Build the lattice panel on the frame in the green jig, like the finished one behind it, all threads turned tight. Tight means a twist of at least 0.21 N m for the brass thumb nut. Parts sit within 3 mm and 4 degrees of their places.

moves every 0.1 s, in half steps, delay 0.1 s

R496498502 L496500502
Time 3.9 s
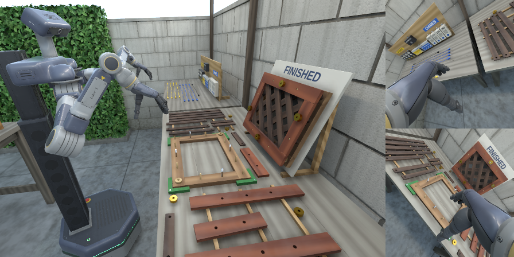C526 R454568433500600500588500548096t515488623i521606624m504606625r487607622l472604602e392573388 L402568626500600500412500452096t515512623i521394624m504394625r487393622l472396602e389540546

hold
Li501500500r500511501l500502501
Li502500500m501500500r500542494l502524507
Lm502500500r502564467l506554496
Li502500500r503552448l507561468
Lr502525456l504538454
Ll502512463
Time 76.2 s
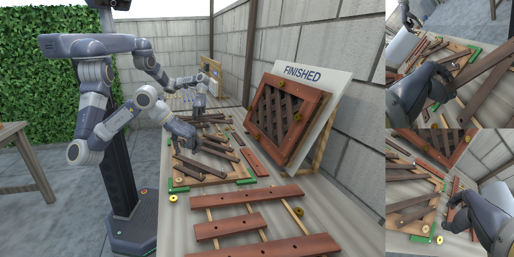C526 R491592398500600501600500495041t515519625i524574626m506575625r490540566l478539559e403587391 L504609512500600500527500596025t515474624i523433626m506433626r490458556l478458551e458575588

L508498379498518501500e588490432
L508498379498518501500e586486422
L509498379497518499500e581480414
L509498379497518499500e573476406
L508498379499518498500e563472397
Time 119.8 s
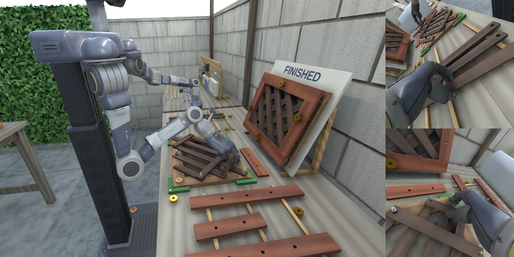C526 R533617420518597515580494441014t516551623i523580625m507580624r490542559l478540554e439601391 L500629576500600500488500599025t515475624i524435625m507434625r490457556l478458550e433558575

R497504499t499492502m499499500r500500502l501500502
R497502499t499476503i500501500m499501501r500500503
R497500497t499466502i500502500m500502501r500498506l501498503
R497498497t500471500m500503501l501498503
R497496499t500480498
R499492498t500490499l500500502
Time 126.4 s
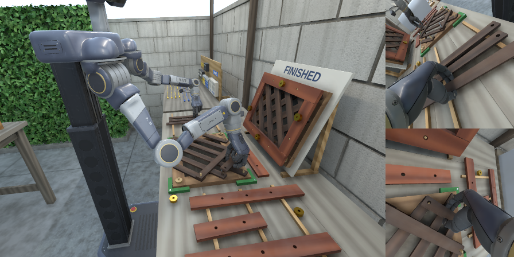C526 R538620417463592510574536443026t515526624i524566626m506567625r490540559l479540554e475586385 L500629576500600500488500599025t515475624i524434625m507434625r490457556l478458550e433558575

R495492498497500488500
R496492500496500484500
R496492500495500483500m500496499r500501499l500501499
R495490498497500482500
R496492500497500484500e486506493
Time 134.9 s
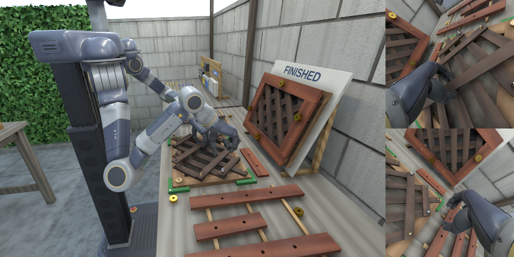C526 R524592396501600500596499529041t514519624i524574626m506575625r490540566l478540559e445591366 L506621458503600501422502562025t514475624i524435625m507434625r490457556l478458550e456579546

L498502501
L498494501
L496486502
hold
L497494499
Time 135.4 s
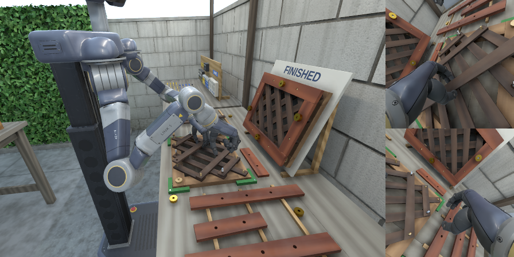C526 R524592396501600500596499529041t514519624i524574626m506575625r490540566l478540559e445591366 L506620458503600502421501562025t515475624i524435625m507434625r490457556l478458550e457579547

hold
L498498501
L498498501502500499500
L498500501503500497500
L499504498502498495500
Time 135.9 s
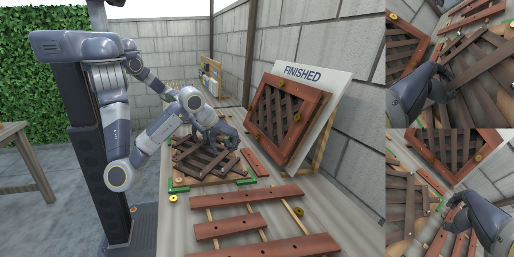C526 R524592396501600500596499529041t514519624i524574626m506575625r490540566l478540559e445591366 L506619458503600502421501562025t515475624i524435625m507434625r490457556l478458550e457579546

L497510499
L496512500501500497500
L498508501e503498501
hold
hold
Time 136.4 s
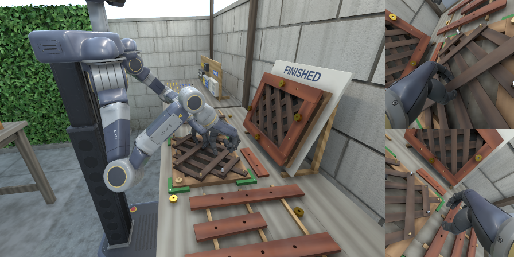C526 R524592396501600500596499529041t514519624i524574626m506575625r490540566l478540559e445591366 L506622457506600503421503561025t515475624i524435625m507434625r490457556l478458550e456580546

hold
hold
L498498501502500499500
L496502502
L496508502
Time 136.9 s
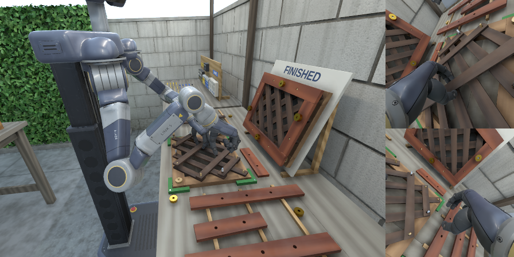C526 R524592396501600500596499529041t514519624i524574626m506575625r490540566l478540559e445591366 L506622457506600504421502561025t515475624i524435625m507434625r490457556l478458550e457580546

L498508501
L500506500
L500504500
L498504501
hold
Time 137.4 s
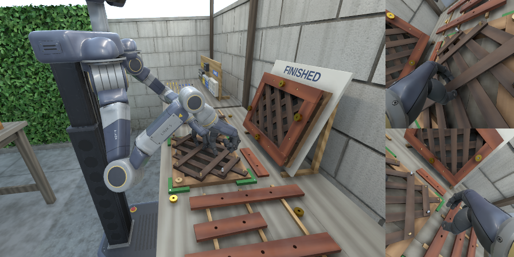C526 R524592396501600500596499529041t514519624i524574626m506575625r490540566l478540559e445591366 L507624457506600504421502561025t515475624i524434625m507434625r490457556l478458550e456580545

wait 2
Lt501490498m499506498
Lt501495499i500502499m499503499
Lt500501500i500499500m500499500
Lt500502500i500498500m501498500
Lt500503500i500497500m501497500
Lt500504500i500496500m500497500
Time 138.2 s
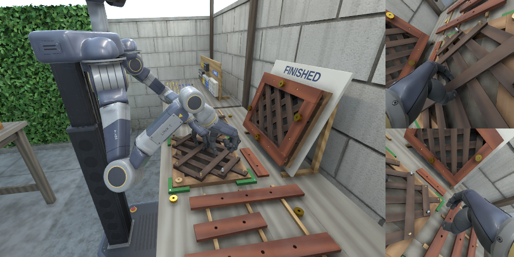C526 R524592396501600500596499529041t514519624i524574626m506575625r490540566l478540559e445591366 L507624457506600504421502561028t515476624i524432626m507432625r490457556l478458550e456580545

Lt500506500i500493500m500494500r500501502l500501502
Lt500507501i500495500m499495500r500501504l500501503
Lt500507501r500503505l501502506
Lt500506501r500501506l500501504
Lm500499500r500500504
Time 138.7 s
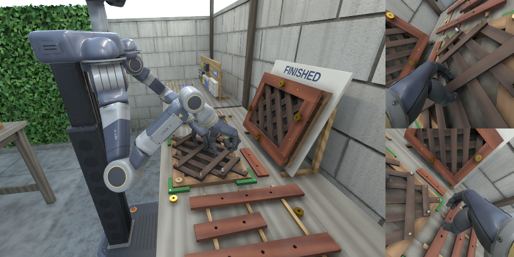C526 R524592396501600500596499529041t514519624i524574626m506575625r490540566l478540559e445591366 L507624457506600504421502561041t515482624i524426625m506426625r490460560l478460555e456580545

Lt500504500r500500504l500500502
Lr500500502
Lr500500502
Lr500500501l500500502
L497490503t500501500
L497474503
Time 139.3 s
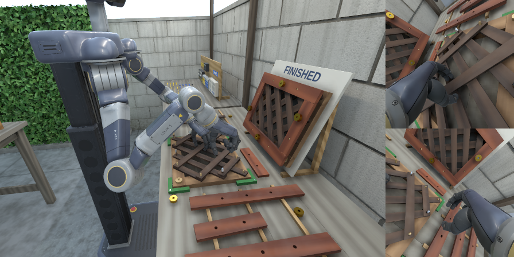C526 R524592396501600500596499529041t514519624i524574626m506575625r490540566l478540559e445591366 L507624457506600504421502561044t515485624i524426625m506425625r490459565l478460558e456580545

L497450512500502500500t500497500l501501501
L491428525500508500500t500496500
L487434556498514501500t500496500e490456559
L479460589499522503500
L473484611500526504500
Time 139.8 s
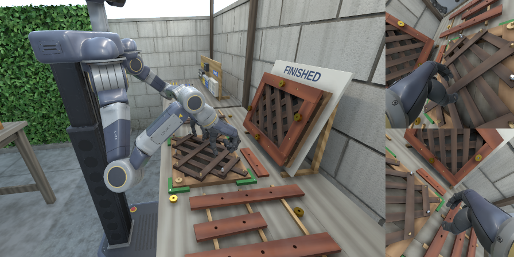C526 R524592396501600500596499529041t514519624i524574626m506575625r490540566l478540559e445591366 L505610464506600504425502566041t515482624i524426625m506425625r490460566l479461560e457574553

L469496622500528504500t500499500
L470498624500530504500
L472500623500532504500
L472500623500530504500
L472500623500530504500
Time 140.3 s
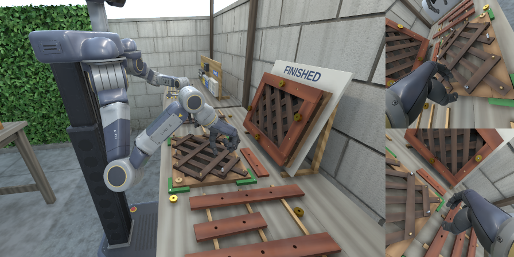C526 R524592396501600500596499529041t514519624i524574626m506575625r490540566l478540559e445591366 L497608496504600502446500584040t515481624i524426625m506425625r490460566l479461560e431557576

L472500623499530503500
L471500621499532503500
L471500621500532504500e464486502
L473500620500530504500e482484503
L475504606499526503500e493488503
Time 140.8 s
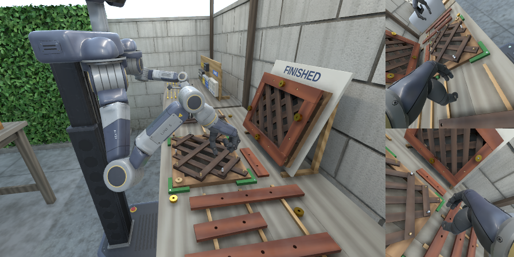C526 R524592396501600500596499529041t514519624i524574626m506575625r490540566l478540559e445591366 L490608530502600500471500596040t515481624i524426625m506425625r490460566l479461560e412550579

L481508582501522502500e501494502
L487518551501514502500e509500501
L494528522501506502500
L498526505
hold
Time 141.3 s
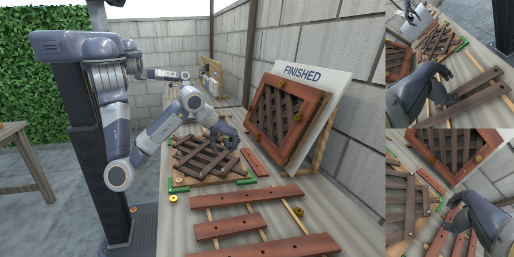C526 R524592396501600500596499529041t514519624i524574626m506575625r490540566l478540559e445591366 L485612550500600499487501599040t515481624i524426625m506425625r490460566l479461560e411550579

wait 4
L499500498
hold
hold
L499502498
L498518496
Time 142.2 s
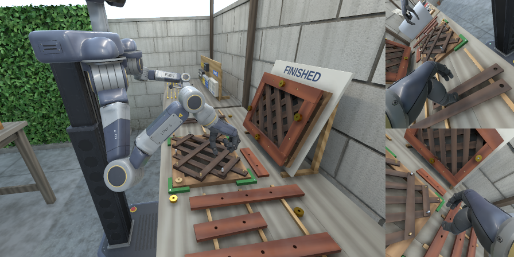C526 R524592396501600500596499529041t514519624i524574626m506575625r490540566l478540559e445591366 L486614550500600500487500599040t515481624i524426625m506425625r490460566l479461560e411550579

L497536497
L497550497500502500500
L497554497e509522492
L497544497e508516494
L499530498
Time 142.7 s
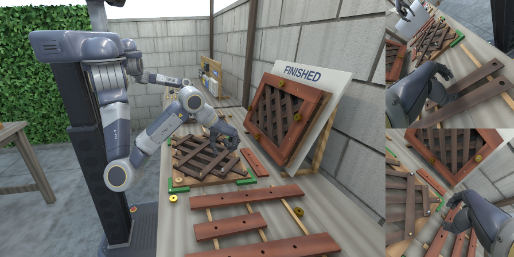C526 R524592396501600500596499529041t514519624i524574626m506575625r490540566l478540559e445591366 L485625549500600500488500599040t515481624i524426625m506425625r490460566l479461560e412555577

L499516498
hold
hold
hold
Lt500495500i500505500m500505500
hold
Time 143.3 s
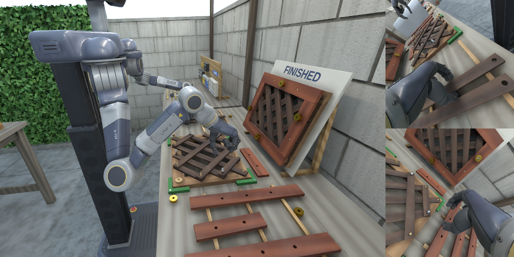C526 R524592396501600500596499529041t514519624i524574626m506575625r490540566l478540559e445591366 L485629549500600500488500599040t515481624i524426625m506425625r490460566l479461560e413557576

Li500505500m500505500
Lt500496500i500505500m500505500
Lt500496500i500505500m500505500
Lt500496500i500506500m500505500
Lt500498499i499502499m500501499
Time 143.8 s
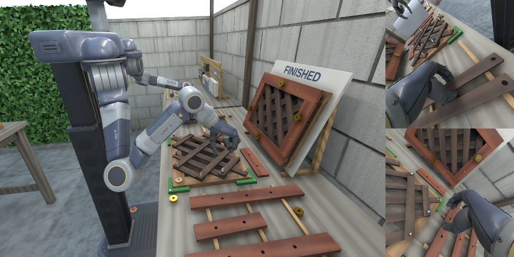C526 R524592396501600500596499529041t514519624i524574626m506575625r490540566l478540559e445591366 L485629549500600500488500599027t515476625i524433626m506433626r490460566l479461560e413557576

Lt501493498i499502499m500502499r500500499l500499499
Lt501488497i499504498m500504498r500500497l501500497
Lt501487497
L497498499i499506499m500505498r500500497l501500497
Lt501489498r500500497l500500497
hold
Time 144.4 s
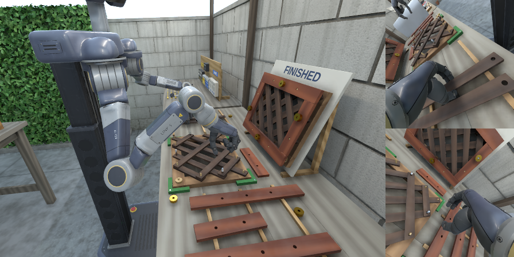C526 R524592396501600500596499529041t514519624i524574626m506575625r490540566l478540559e445591366 L485629549500600500488500599026t515474624i524433625m507433625r490460563l479461557e413557576

Lr500500497l500500498
Lm499505498r500500497l500499498
L500492500
L497482499
L497466499r500499498l500499498
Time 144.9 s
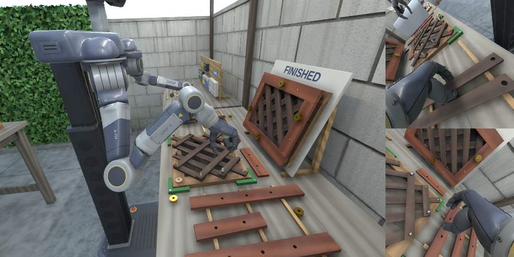C526 R524592396501600500596499529041t514519624i524574626m506575625r490540566l478540559e445591366 L485628549500600500488500599025t515474624i523434626m506434625r490460559l479460553e413557576

L497446499
L500432489500496500500e492466512
L503426471500492500500t500489497i500506498r499499499l500499499e492464512
L504438444500486500500e490478507
L510462415500476500500e494498501
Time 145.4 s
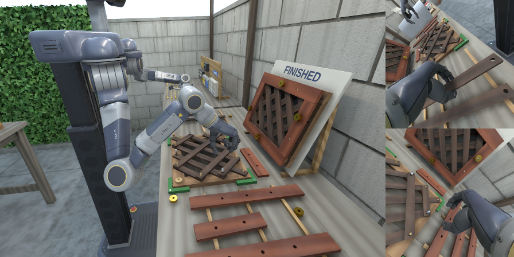C526 R524592396501600500596499529041t514519624i524574626m506575625r490540566l478540559e445591366 L486613546500600500485500599025t515474624i523434626m506434625r490459557l478459551e411550579

L512484395500470500500r500498499e502506499
L512496384499468498500e514510498
L511498382499466498500e528508499
L511498382499466498500e546508500
L513498382499466498500
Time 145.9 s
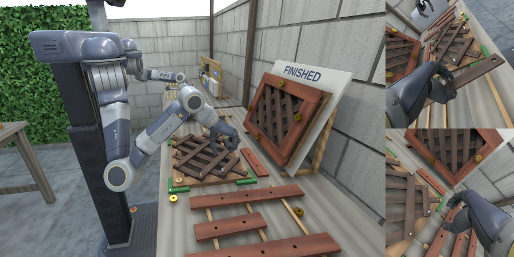C526 R524592396501600500596499529041t514519624i524574626m506575625r490540566l478540559e445591366 L489609518500600501459500591025t514474624i524434625m506434625r490457555l478458551e413551579

L513500382497466499500
L513500382497466499500
L513498382497466499500e585584444
L512498391499468498500
L510502407499472498500
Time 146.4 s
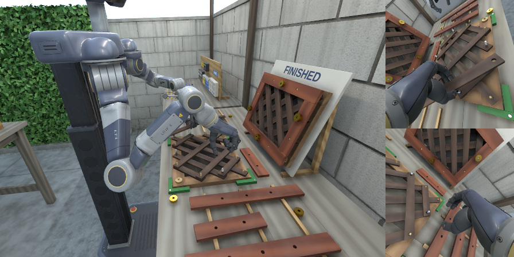C526 R524592396501600500596499529041t514519624i524574626m506575625r490540566l478540559e445591366 L493609485501600499433501574025t514474624i524434625m506434625r490457555l478458551e435563572

L508510431499478498500
L504518464499488498500
L501518487499494498500
L498510496
Lt502489498
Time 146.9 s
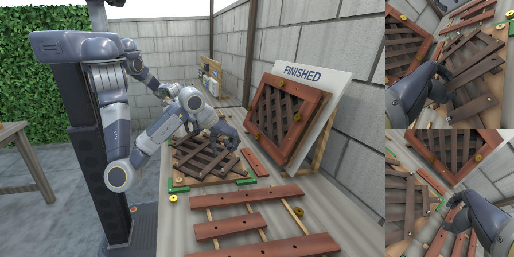C526 R524592396501600500596499529041t514519624i524574626m506575625r490540566l478540559e445591366 L495612469501600499421502562025t514474624i524434625m506434625r490457555l478458551e445577558

L498500501
hold
hold
hold
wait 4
L499510503502500504500
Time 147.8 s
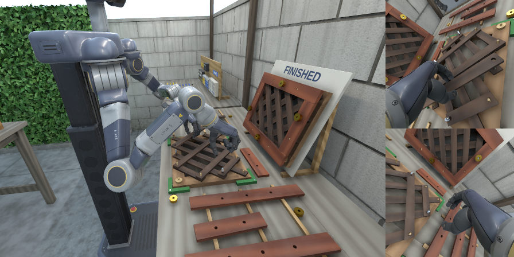C526 R524592396501600500596499529041t514519624i524574626m506575625r490540566l478540559e445591366 L495612469502600499421502562025t515475624i524434625m506434625r490457555l478458551e445577558

L501520502503500507500
L500522500
L497522499
L497522499
L498518501
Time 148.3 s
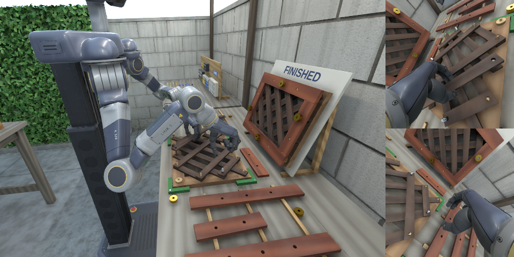C526 R524592396501600500596499529041t514519624i524574626m506575625r490540566l478540559e445591366 L495617469498600501421498562025t515475624i524434625m506434625r490457555l478458551e445578557

L499510503
hold
hold
hold
L497506499
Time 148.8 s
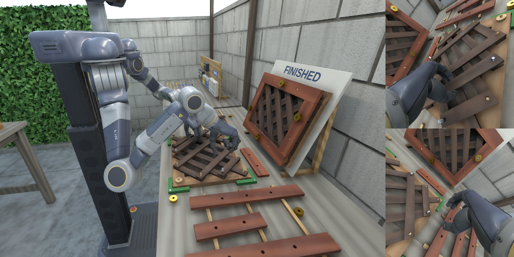C526 R524592396501600500596499529041t514519624i524574626m506575625r490540566l478540559e445591366 L495620469498600500421498562025t515475624i524434625m506434625r490457555l478458551e444578557

L498516501499500503500
L498520501
L498516501
L499508503
L498502501
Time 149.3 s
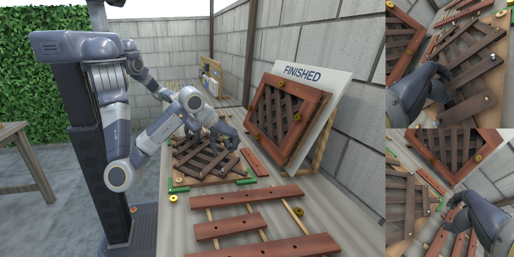C526 R524592396501600500596499529041t514519624i524574626m506575625r490540566l478540559e445591366 L495624469497600500421498562025t515475624i524434625m506434625r490457555l478458551e443579556

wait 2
Lt500494499i499503500m500502500
Lt500499500i500500501m500500501
Lt500501500i500498500m500498500
Lt500503500i500497500m500497500
Lt500504500i500496500m500496500
Lt500505500i500493500m500493500r500501502l500501501
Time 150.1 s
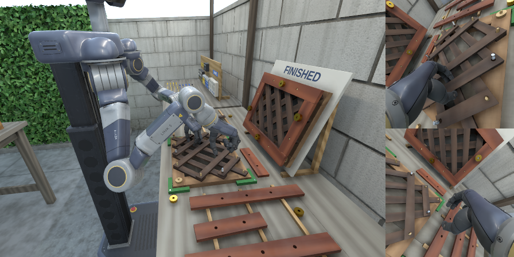C526 R524592396501600500596499529041t514519624i524574626m506575625r490540566l478540559e445591366 L495624469497600500421498562030t515477625i524433625m506432625r490457555l478458551e442579556

Lt500503500i500492500m500493500r500502506l501502505
Li500492500m500493500r500501504l500501504
Li500494500r500503504l501502504
Li500495500m501496501r500501505l500501504
Ll501501504
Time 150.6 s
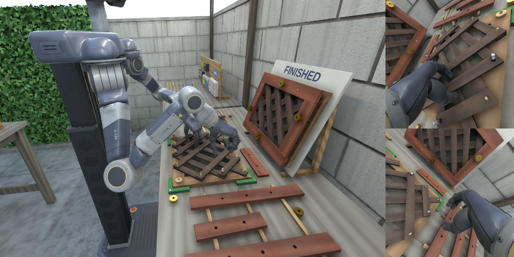C526 R524592396501600500596499529041t514519624i524574626m506575625r490540566l478540559e445591366 L495624469497600500421498562041t515481625i524424625m506424625r490460561l478461555e442579557

Lm501498501
Li500500501r500500502
Li500503500m500499501l500500501
L498492501i500504500
L498476501i500504500
L499452509500494500500m500501500
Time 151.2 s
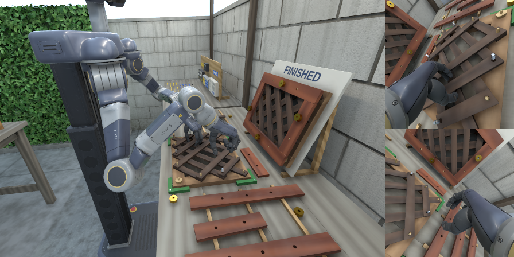C526 R524592396501600500596499529041t514519624i524574626m506575625r490540566l478540559e445591366 L495623469497600500421498562042t515481625i524424625m507423626r490460566l479461559e443579557

L499428522500484500500m500502500e512484508
L501432548502466499500
L502460577502446499500
L505484598502430499500
L506494606502424499500
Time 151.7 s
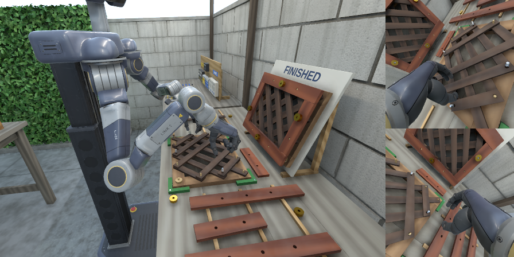C526 R524592396501600500596499529041t514519624i524574626m506575625r490540566l478540559e445591366 L496609480497600500408498540040t515481625i523426625m507425626r490460566l478461559e440578559

L505498609502422499500e448516496
L505500609504422500500e460514493
L507500608504422500500e468518485
L507502610502420499500e476520480
L506502611502420499500e487522479
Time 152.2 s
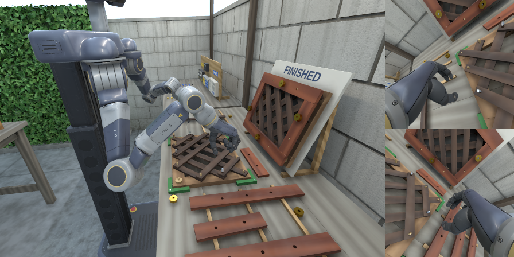C526 R524592396501600500596499529041t514519624i524574626m506575625r490540566l478540559e445591366 L498608509498600500405498468040t515481625i523426625m507425626r490460566l478461559e425583558

L505500609502422499500e500518478
L505500609504422498500e509514481
L505502609504422498500e520508485
L505500609502422499500e529502492
L507500608502422499500e539496499
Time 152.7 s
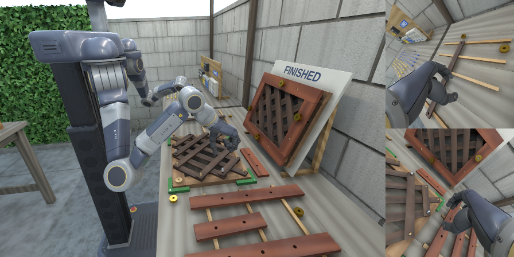C526 R524592396501600500596499529041t514519624i524574626m506575625r490540566l478540559e445591366 L500608540500600500453500412040t515481625i523426625m507425626r490460566l478461559e425587553

L506502595502430499500e538486508
L503508575500444500500e532452549
L501516549502464499500e518438564
L498526527502482499500e504466535
L497524508e499494507
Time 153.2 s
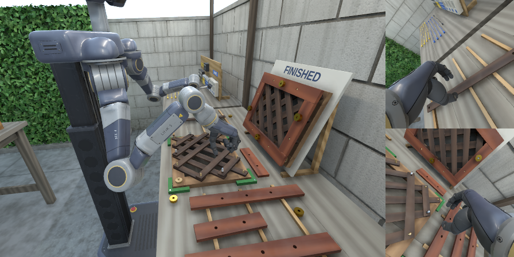C526 R524592396501600500596499529041t514519624i524574626m506575625r490540566l478540559e445591366 L502611563500600500509500400040t515481625i523426625m507425626r490460566l478461560e433579560

hold
L499502498
hold
hold
hold
